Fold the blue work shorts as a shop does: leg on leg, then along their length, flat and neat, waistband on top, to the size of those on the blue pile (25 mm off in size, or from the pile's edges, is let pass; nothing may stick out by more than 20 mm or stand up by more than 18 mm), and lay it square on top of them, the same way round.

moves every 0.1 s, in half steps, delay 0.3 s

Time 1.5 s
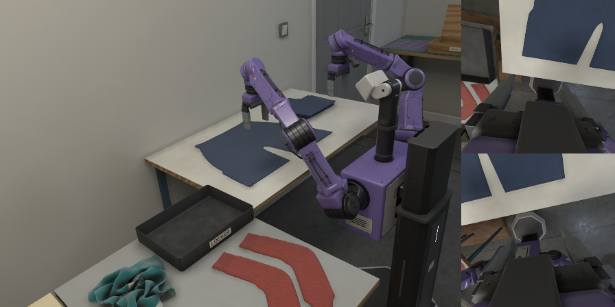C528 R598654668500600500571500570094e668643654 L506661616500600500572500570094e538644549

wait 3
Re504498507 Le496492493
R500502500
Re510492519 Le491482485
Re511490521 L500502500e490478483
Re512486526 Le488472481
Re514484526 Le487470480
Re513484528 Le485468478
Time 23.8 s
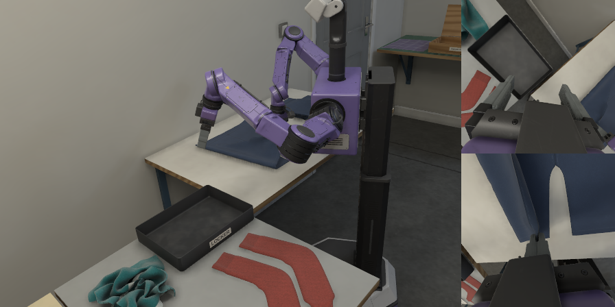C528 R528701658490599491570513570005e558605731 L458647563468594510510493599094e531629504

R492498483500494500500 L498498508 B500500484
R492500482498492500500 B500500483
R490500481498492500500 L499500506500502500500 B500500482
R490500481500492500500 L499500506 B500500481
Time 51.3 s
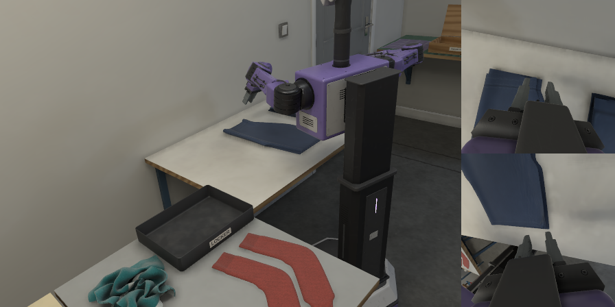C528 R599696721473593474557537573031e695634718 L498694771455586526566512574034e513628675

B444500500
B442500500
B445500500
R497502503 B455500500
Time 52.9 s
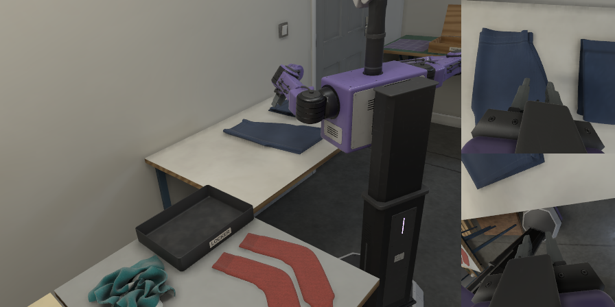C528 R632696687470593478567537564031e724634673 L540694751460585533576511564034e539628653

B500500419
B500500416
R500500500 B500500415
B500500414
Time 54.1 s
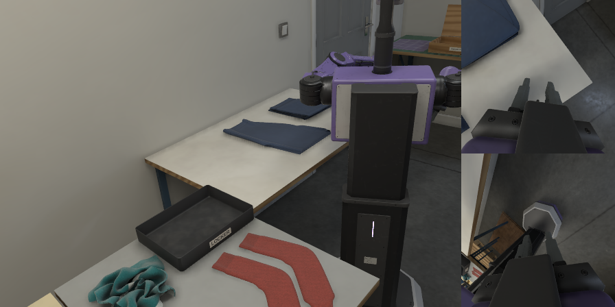C528 R690696655463593502593537507031e753634586 L660694763489586551599512502034e597629687

L496500501 B500500460
R498500501 B500500469
B500500479
L498500501 B500500489
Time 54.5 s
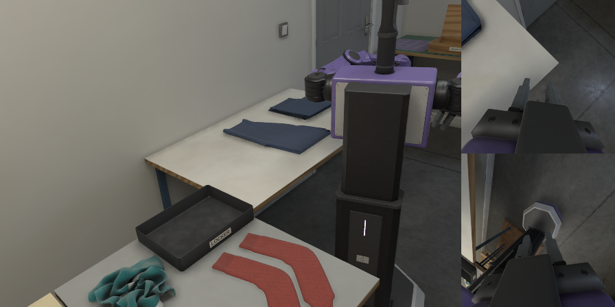C528 R699696643464593508593537492031e750634563 L686694754497585552598512486034e613629689

R499500504500498500500 L495500503 B504500497
B514500501
B529500501
R502502507 L502506507 B543500501
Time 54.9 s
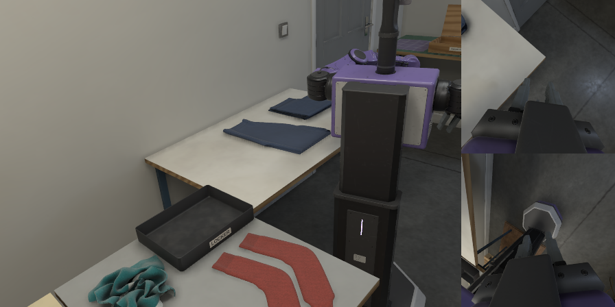C528 R702696638464593510592537487031e748634554 L695694750500585552597512481034e620628689

B554500500
B561500500
B564500500
B563500500
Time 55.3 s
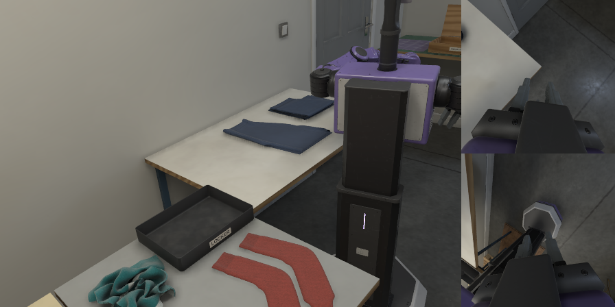C528 R708696650464593510592537488031e754634563 L700694762500585552598511481034e624628698

B558500500
B550500500
B538500501
B524500500
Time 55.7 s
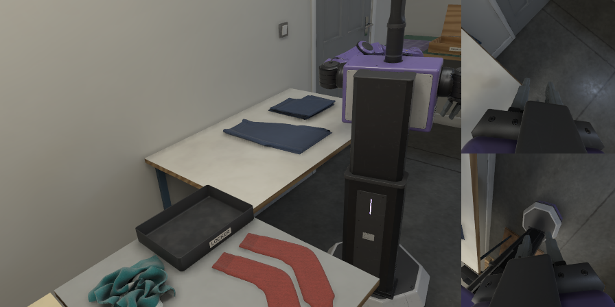C528 R721696673464593510592537488031e766634586 L713694785500586552597512481034e637628720

B510500501
B503500505
B502500513
B505500523
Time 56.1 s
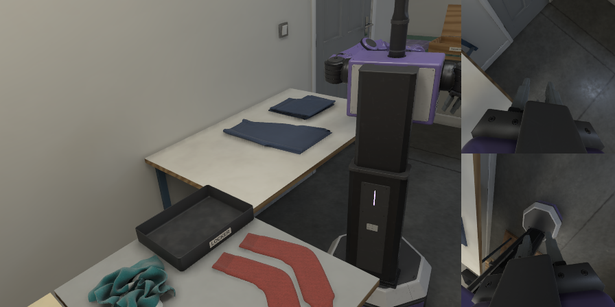C528 R729696686464593509592537488031e775634600 L721695798500586551597512481034e645628735

B507500533
R500502506 L498504508 B510500542
B512500550
B514500558
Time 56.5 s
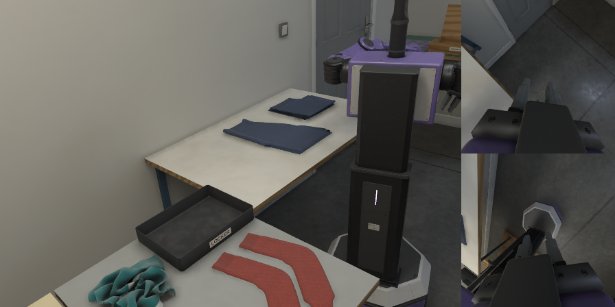C528 R726696689464593508593537493031e776634606 L714694801498585552598512485034e643628736

B515501565
L498502501 B516501571
R497500503 B517501575
L496500501 B518501579
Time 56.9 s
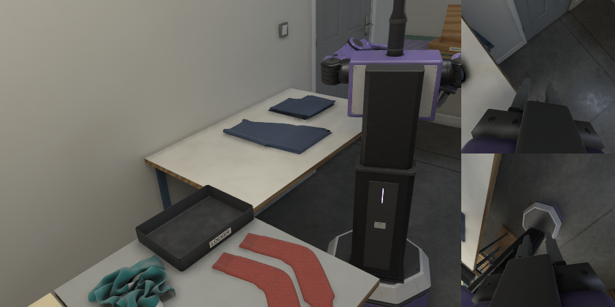C528 R720696706463593503593537506031e781634629 L690694814490585551599512500034e631628740

B519501583
B520502586
B521502588
B520502588
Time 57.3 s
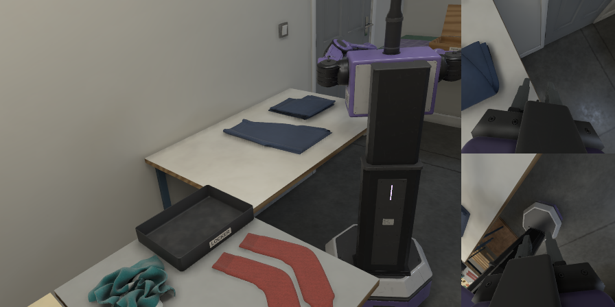C528 R705696728463593494589537526031e782634664 L653694827479585548597512521034e612628741

B520502585
B519502583
B519501580
B518501576
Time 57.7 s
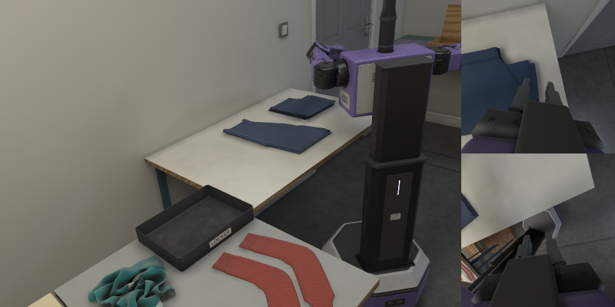C528 R683696748466593485580537547031e774634706 L608694832468586541589512545034e589628738

B517501571
B515501566
B513501559
L502498499 B512501551
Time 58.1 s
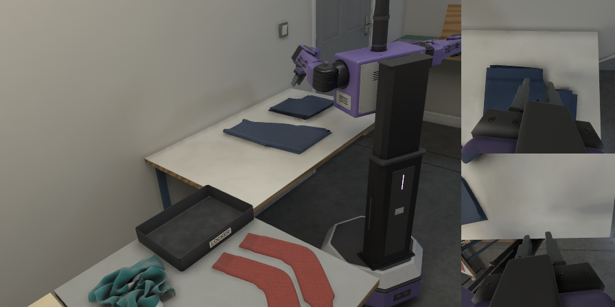C528 R660696761470593478567537564031e757634741 L568694826460586533576511563034e570628730

R502500499 B510501543
L504500501 B508501534
R504500501 B506500525
B504500516
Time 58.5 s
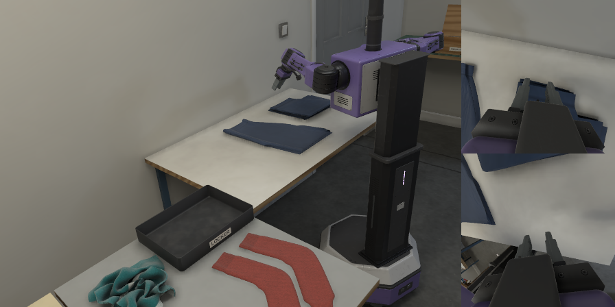C528 R641696767474593473556537574031e739634765 L540694816455586526565511575034e557628721

R504498499 L504498501
hold
hold
hold
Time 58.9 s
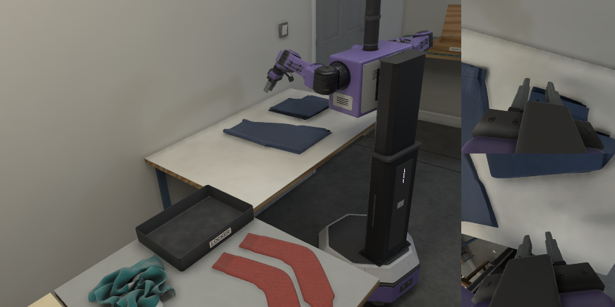C528 R634696769476593472551537578031e730634774 L529694811454586523560511579034e552628717

L500500500
hold
hold
hold
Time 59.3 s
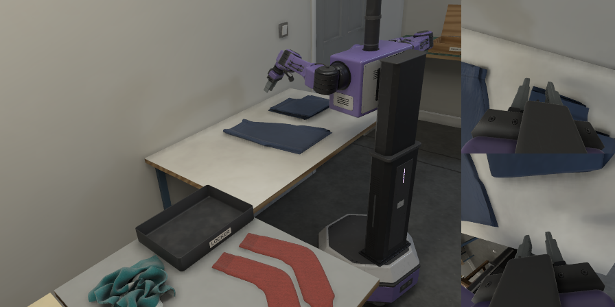C528 R634696769476593472551537578031e730634774 L530694811453586523560512579034e552628717

R494500499502496500530 L498500485496506499526
R485500496504492501500 L493500469492512498500
R477500494508488502500 L489502454490518498500
R471500491510484501500 L487500445488520497500
R470500490510484501500 L487502437486522497500
